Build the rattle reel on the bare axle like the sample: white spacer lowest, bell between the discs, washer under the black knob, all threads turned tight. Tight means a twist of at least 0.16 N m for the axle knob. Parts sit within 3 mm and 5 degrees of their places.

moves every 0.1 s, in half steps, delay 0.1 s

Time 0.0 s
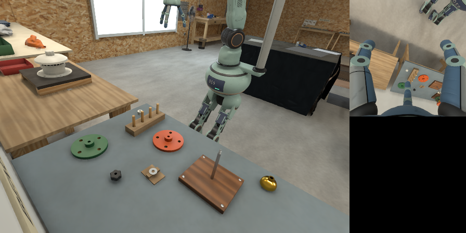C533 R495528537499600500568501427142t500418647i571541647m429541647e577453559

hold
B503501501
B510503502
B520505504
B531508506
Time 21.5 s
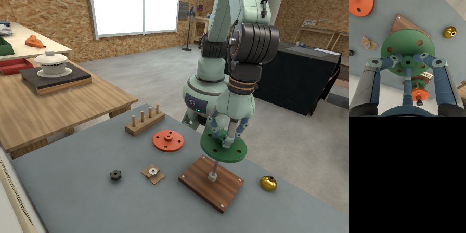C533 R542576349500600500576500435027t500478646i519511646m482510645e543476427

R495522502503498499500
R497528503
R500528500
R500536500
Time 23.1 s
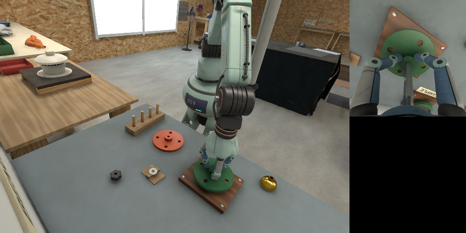C533 R541609349501600501577500436032t500476646i522512646m480512646e541491414

Rt500494501m492504501
Ri503502501m495503501
R500496500
R500486500t500499500
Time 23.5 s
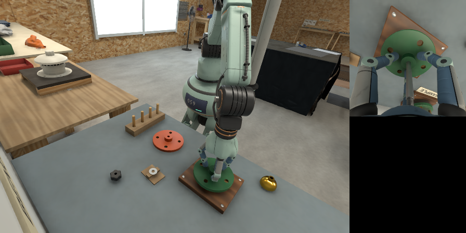C533 R541609349501600501577500436046t500469647i527516647m473516646e541491415

R500472500t500505500i495497500m504497500
R500446500
R501424498t500505500i495497500m504497500
R501408498t500501500i498499500m501499500
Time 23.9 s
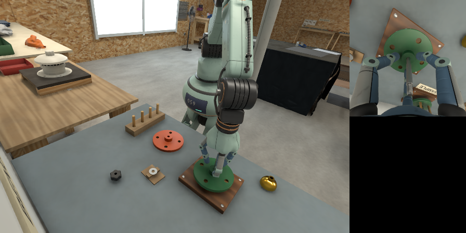C533 R541602349501600501577500436040t500473647i524514647m475514647e542487417

R504400500t500506498i492495497m508496497
R524402499t500501500i499499500m501500500
R546418499t500508497i490494496m509495496
R572448498500502500500t500499501i501501501m498501501
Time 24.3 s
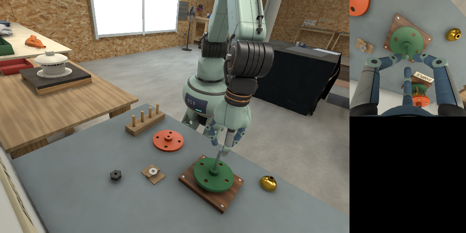C533 R545579349501600501577500436029t500477646i519511646m480511645e545477426

R593484500i503502501m498501501
R600512498i505503502
R598532499500500500500
R591548499
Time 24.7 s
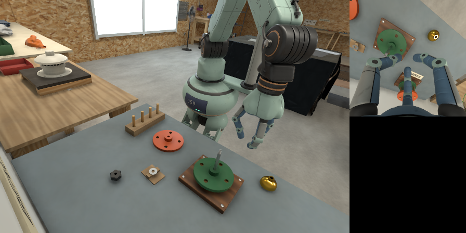C533 R562575349500600501576500435030t500477646i520511646m480512646e551477426

R587558499500500500500
R580568501
R573574502
R558576500498500499500
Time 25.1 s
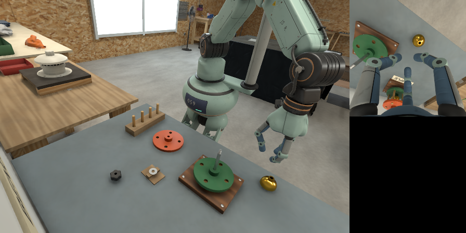C533 R584590349500600501576501435031t500476647i520512647m479512646e563485419

R539572499
R522556500
R508536501
R502516501
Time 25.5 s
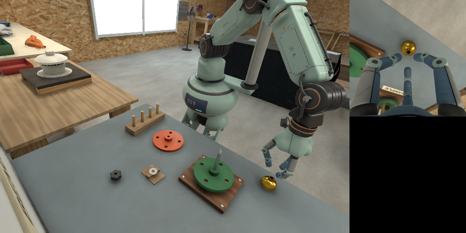C533 R591604349500600500576500435031t500476647i520512647m479512646e567492415

hold
R500500500
hold
hold
R500518500
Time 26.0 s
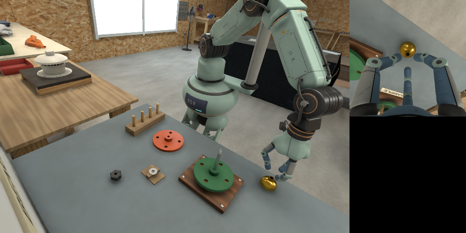C533 R591605349500600500576500435031t500476647i520512647m479512646e567492414

R502534501
R502542501
R500538500t500505500i496498500m504498500
R500524500m508496500
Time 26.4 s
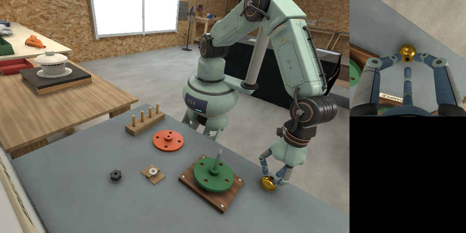C533 R592613349500600500576500435030t500477647i520512647m480512646e568497412

R500510500t500505500i496497500m504498500
Rt500505500i496497500m504498500
R500500500t500502499i498499499m502499499
Rt500508496i490495495m510494495
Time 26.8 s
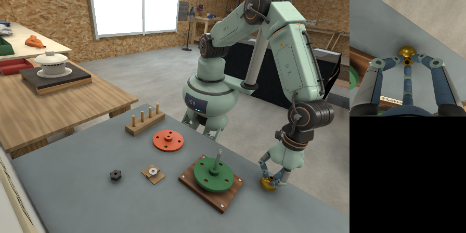C533 R592614349500600500576500435019t500483647i516509647m485509646e568497411

Rt500514493i482490490m518489490
Rt500518491i478487486m522487486
Rm520488487
R500498500t500517491i481488487
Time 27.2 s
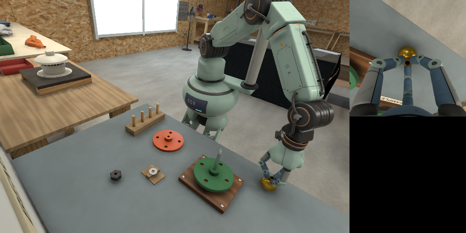C533 R592615349500600500576500435011t500486645i511507645m489507644e568497411

R500486500
R498468499
R496440500
R491416501
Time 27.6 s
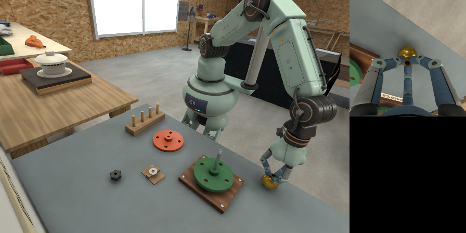C533 R591607349500600500576500435011t500486645i511507645m489507644e567493414

R478404500
R463400500
R446408499
R431416500
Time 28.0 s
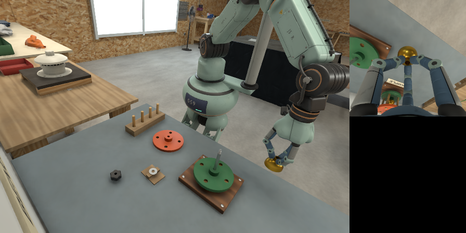C533 R583586349500600500576500435011t500486645i511507645m489507644e561482421

R416428500
R407444500
R399458499i482487488m518488488
R397470498
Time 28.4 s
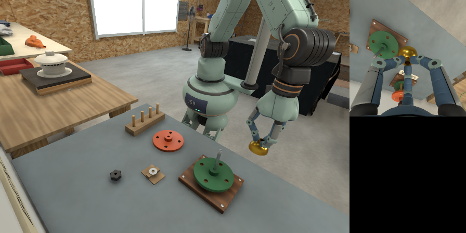C533 R566574349500600500576500435011t500486645i511507645m489507644e554477426

R399484499
R409496499
R435504499
R461508499
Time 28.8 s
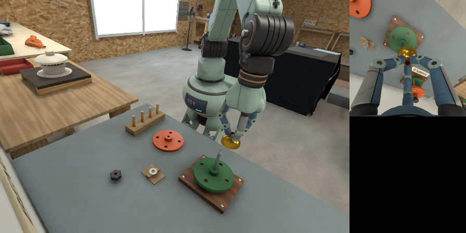C533 R544572349500600500576500435011t500486645i512507645m489507644e544475428

R485508500
R496504500
hold
hold
R500510500502500501500t500518490i482487487m517487488
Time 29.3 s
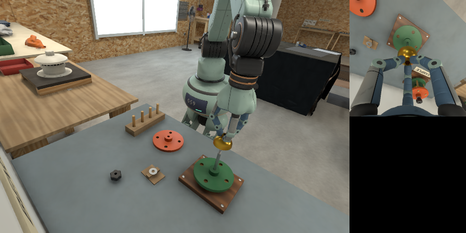C533 R542573349500600500576500435011t500486645i512507645m489507644e543475428

R501520498
R503524499503500499500
R502524501
R499528502
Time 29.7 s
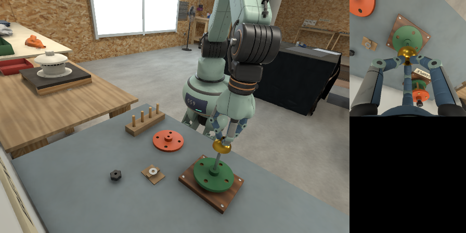C533 R542577349500600502576501435011t500486645i512506645m489506645e543478425

R499534502
R500546500
R500558500
R500562500
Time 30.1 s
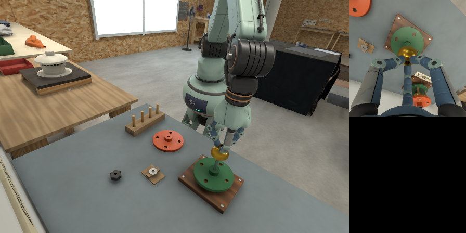C533 R542585349500600502576501435011t500486645i512506645m489506645e543480423

R500558500
R499542502
R499526502t500514493i486490491m513490492
R500514500t500505498i495496498m505496498
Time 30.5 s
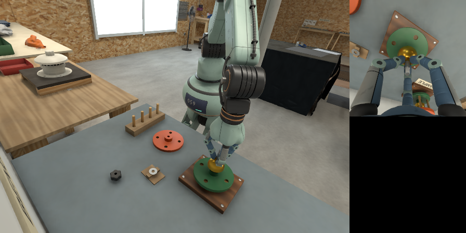C533 R542597349500600502576501435011t500485645i512506645m489506645e542486418

R500506500t500499500i501500500m499500500
Rt500497500i503502500m498502500
Rt500495500i504502500m496503500
Rt500493500i507504500m492504500
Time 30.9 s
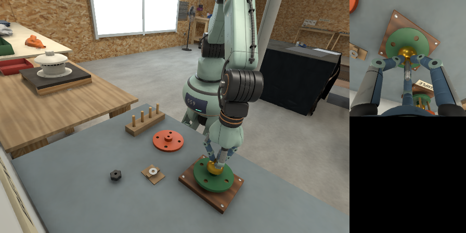C533 R542599349500600502576501435015t500483646i513507645m488507645e542486418

Ri506504501m493504501
hold
R500498500t500499501
R501486498
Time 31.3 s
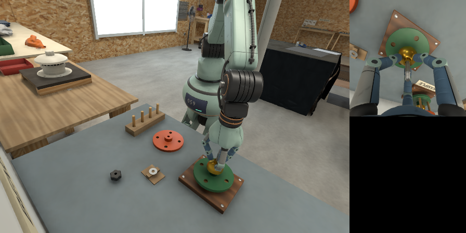C533 R542599349500600502576501435030t500477646i520512646m480512646e542486418

R500468500t500503501i498499501m502499501
R499442502500502500500t500506497i492496497m507496497
R493418506500504500500t500503499i498499500m502498500
R475410518500504500500t500509497i490494496m509494496
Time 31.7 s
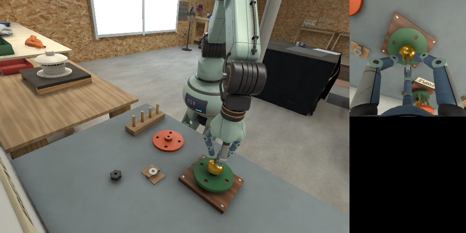C533 R542592349500600502576501435026t500479646i518511646m482511646e542483421

R456416534500506500500t500497501i502501501m498501501
R436432549500506500500t500506498i491495496m508495496
R421452560500506500500t500496502i505503502m496503502
R418472563500506500500
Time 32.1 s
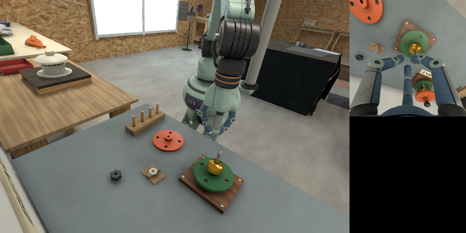C533 R533574356500600501573500432017t500482645i513508645m486508644e539472432

R416484567502506501500
R413494568502506501500t500498501m497502502
R414502566500506500500
R416508567499506502500
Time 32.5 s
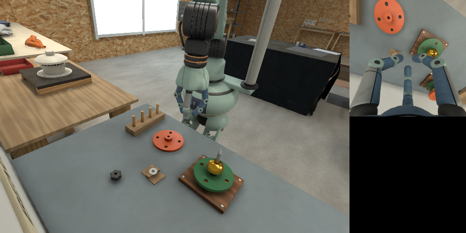C533 R514570371501600501570500429024t500480647i517510646m483510646e533465443

R413514568501508503500
R413520568502508501500
R416524567500506500500
R419528564499506502500
